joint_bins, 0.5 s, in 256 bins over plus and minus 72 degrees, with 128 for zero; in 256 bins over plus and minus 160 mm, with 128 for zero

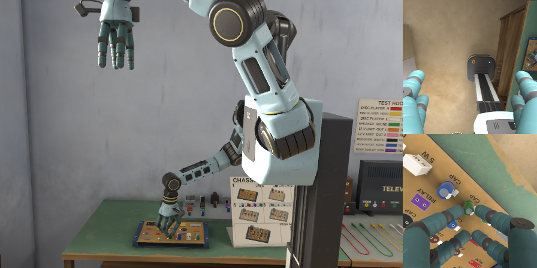R joints -3 48 -24 93 41 -69 -23, 373 -361 56, 6 -2 -100, 73 68 3, 13, tips 18 -15 129, 19 14 130, -19 10 128, -19 -7 128. L joints 156 14 -139 56 -28 111 -65, 461 181 730, 0 0 -100, 0 -100 0, 112, tips 19 66 131, 19 -66 131, -19 -66 131, -19 66 131. Torso joints 855. Base. Camera 297 959 702, -4 -99 -17, -100 3 3

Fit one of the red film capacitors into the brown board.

110 151 150 146 145 124 137 82 128 120 129 128 138 129 128 140 131 128 114 131 128 128 128 128 128 128 128 255 128 128 128 128 128 128 128 128 128 128 128 128 128 128 128 128
